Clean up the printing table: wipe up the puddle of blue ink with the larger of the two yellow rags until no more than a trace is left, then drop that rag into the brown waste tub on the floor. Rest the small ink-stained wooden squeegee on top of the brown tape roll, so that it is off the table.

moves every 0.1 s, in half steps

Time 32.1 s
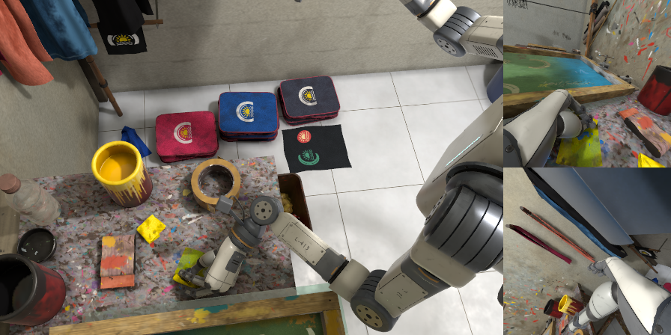C566 R519649420441509420421512559096t515488623i521606624m504606625r487607622l472604602e620664407 L477717286423563494502512599000t511450622i521461621m507441629r490457555l478458550e565683272

L508502493
L511502501
L510502505
L508502506
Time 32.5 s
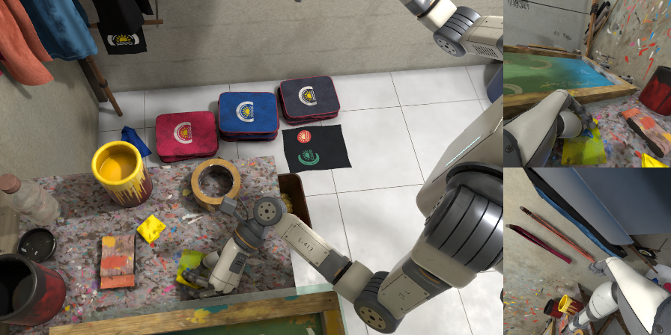C566 R519649420441509420421512559096t515488623i521606624m504606625r487607622l472604602e620664407 L479717286423563494502512599000t511450622i521461621m507441630r490457555l478458550e566683272

hold
hold
hold
hold
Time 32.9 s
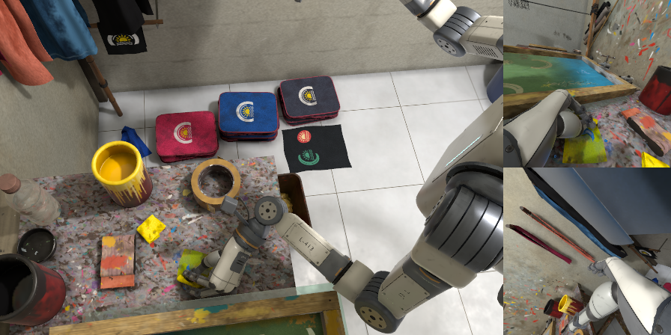C566 R519649420441509420421512559096t515488623i521606624m504606625r487607622l472604602e620664407 L479717287423563494502512599000t511450622i521461621m507441630r490457555l478458550e567683272

L498502507
L497502510
L492500509
L489500506
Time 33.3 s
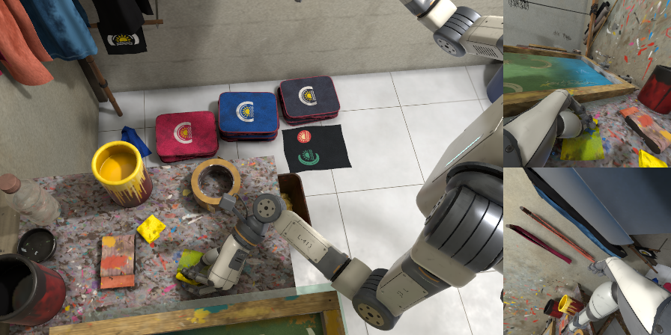C566 R519649420441509420421512559096t515488623i521606624m504606625r487607622l472604602e620664407 L478717288423563494502512599000t511449622i521461621m507441629r490457555l478458550e566684273

L489502499e487498498
L491502492
L498502488
L504500488
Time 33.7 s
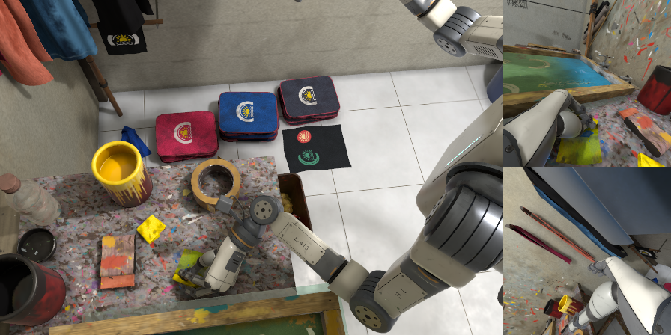C566 R519649420441509420421512559096t515488623i521606624m504606625r487607622l472604602e620664407 L477717287423563494502512599000t511450622i521461621m507441629r490457555l478458550e565683272

L504488492
L501476497
L500460500t508473485i497507496m497527485
L501450497t506480491i498504498m497523488
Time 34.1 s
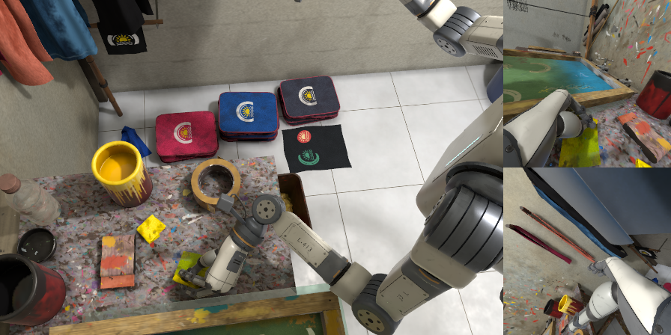C566 R519649420441509420421512559096t515488623i521606624m504606625r487607622l472604602e620664407 L477711286423563494502512599000t511450622i521461621m507441630r490457555l478458550e565683270

L501446489t505488495i500501500m498519490r500499499
L498452482t505489496i499500500m498519491r500499500
L497468478t505489495e497494478
L499482477e497492480
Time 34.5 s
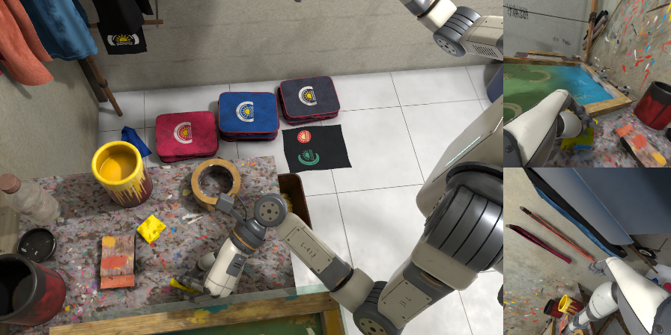C566 R519649420441509420421512559096t515488623i521606624m504606625r487607622l472604602e620664407 L477702282423563494502512599000t510451622i521458623m506441630r490456555l478458550e565682267

L500492487t506488495i499503498e501496489
hold
hold
hold
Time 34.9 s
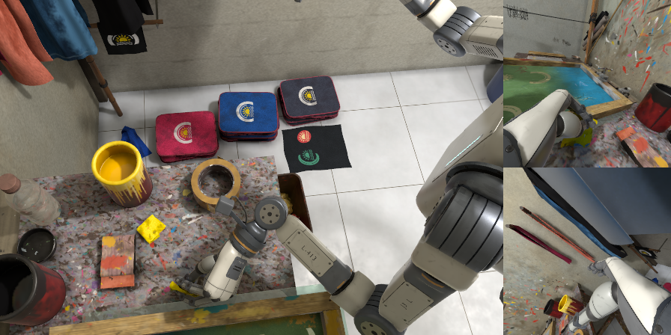C566 R519649420441509420421512559096t515488623i521606624m504606625r487607622l472604602e620664407 L477701281423563494502512599000t510451622i521460621m506442630r490456555l478458550e565682266

Li500501500
Lr500501500
hold
hold
